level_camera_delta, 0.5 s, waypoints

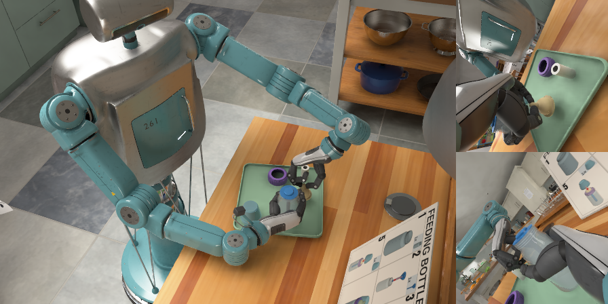R 109 995 836, 27 1 96, 96 0 -27, 18, tips 15 26 123, 21 66 124, 4 52 124. L 142 1010 861, -13 90 -41, 95 0 -31, 1, tips 18 -34 106, 19 -56 108, 7 -44 69. Base. Camera 1067, -4 70 71, 100 6 0

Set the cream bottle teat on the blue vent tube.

R500500500500500500486t500507499i500498499m500497499 L488404495501474500499t500499499i500503499m500500498
